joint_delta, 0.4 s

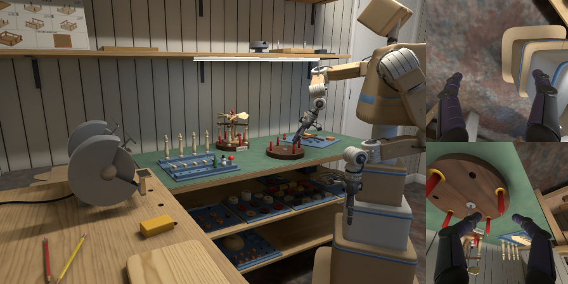R joints 84 17 -112 111 -64 -44 81, 406 -123 883, 49 10 -87, -16 99 2, 56, tips 0 -36 146, 0 36 147. L joints -34 -7 0 115 30 -78 56, 130 291 704, 0 0 -100, 0 -100 0, 126, tips 0 75 146, 0 -74 147. Torso joints 558. Base. Camera 219 1458 1263, 38 -89 -24, -92 -39 -1

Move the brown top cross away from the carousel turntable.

R567603520568424564613500i500500500 L501497503497498503498500 T501 B500500500
